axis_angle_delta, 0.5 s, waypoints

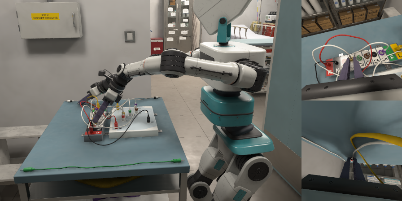R 757 -351 19, 73 -40 -56, 48 88 0, 13. L 648 10 55, 55 -7 -83, -13 -99 0, 13. Base. Camera 530 1158 523, -11 -94 -32, -99 12 -2

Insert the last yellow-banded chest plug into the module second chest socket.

right position: 0.1 0.0 0.0; rotation: 0.02 0.72 0.69 0.1; gripper: 0.0
left position: 0.1 0.0 0.3; rotation: -0.18 0.98 0.04 1.9; gripper: 0.0
base: 0.0 0.0 0.0
